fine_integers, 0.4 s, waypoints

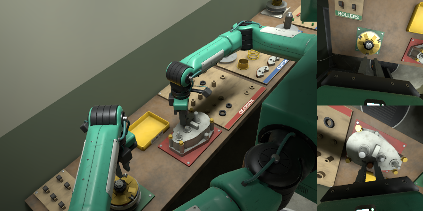R 486 22 82, 0 0 -100, -55 83 0, 24. L 439 359 175, 0 0 -100, -1 -100 0, 19. Base. Camera -32 628 880, 54 -51 -67, -75 -66 -10
48587,2172,8155,9059,-30032,32,2369,43850,35943,17479,31390,-113,67,1863,0,0,0

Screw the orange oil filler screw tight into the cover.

48568,2155,8087,22007,-22353,-45,2369,43856,35946,17471,31404,-112,68,1863,7,9,-1
